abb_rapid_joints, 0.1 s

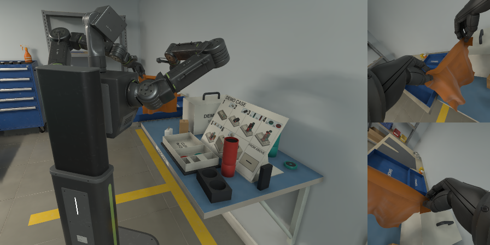R joints 142 51 -124 120 75 -54 66, 526 -163 1132, 24 4 -97, 96 17 24, 0, tips 14 37 104, 17 50 104, 4 44 106, -11 42 103, -23 43 92. L joints 132 32 -104 128 70 -68 107, 448 3 1132, 22 -25 -94, -97 2 -24, 0, tips 14 -46 102, 19 -57 105, 3 -49 105, -11 -48 102, -23 -49 92. Torso joints 681. Base. Camera -725 -547 1357, 91 23 -36, 26 -97 3
T_ROB_R: MoveAbsJ [141.6,50.5,-123.6,119.9,75.3,-54.4,65.7], vmax, fine, tool0;
T_ROB_R: g_MoveTo 0.0;
T_ROB_R: Set_thumb [14.2,36.8,103.5];
T_ROB_R: Set_index [17.3,50.4,104.2];
T_ROB_R: Set_middle [3.7,44.0,105.9];
T_ROB_R: Set_ring [-11.0,41.7,102.6];
T_ROB_R: Set_little [-22.9,43.2,92.0];
T_ROB_L: MoveAbsJ [132.4,31.9,-103.9,128.2,70.2,-68.2,107.0], vmax, fine, tool0;
T_ROB_L: g_MoveTo 0.0;
T_ROB_L: Set_thumb [14.5,-45.8,102.3];
T_ROB_L: Set_index [18.7,-57.2,105.0];
T_ROB_L: Set_middle [3.4,-48.6,104.9];
T_ROB_L: Set_ring [-10.8,-47.8,102.3];
T_ROB_L: Set_little [-22.7,-49.4,92.0];
Set_torso [681.1];
Set_base [0.0,0.0,0.0];

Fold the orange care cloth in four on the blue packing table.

T_ROB_R: MoveAbsJ [141.2,52.4,-123.7,119.0,77.2,-52.0,60.1], vmax, fine, tool0;
T_ROB_R: Set_thumb [15.4,55.0,94.9];
T_ROB_R: Set_index [16.9,42.6,101.5];
T_ROB_R: Set_middle [4.0,36.9,102.3];
T_ROB_R: Set_ring [-11.0,41.8,102.6];
T_ROB_R: Set_little [-22.9,42.8,92.1];
T_ROB_L: MoveAbsJ [134.4,28.4,-104.5,127.8,71.5,-70.0,111.7], vmax, fine, tool0;
T_ROB_L: Set_thumb [14.9,-59.8,94.8];
T_ROB_L: Set_index [17.7,-46.2,101.9];
T_ROB_L: Set_middle [3.8,-43.1,102.3];
T_ROB_L: Set_ring [-10.8,-48.5,102.3];
T_ROB_L: Set_little [-22.6,-49.5,92.0];
Set_base [0.1,0.3,0.0];
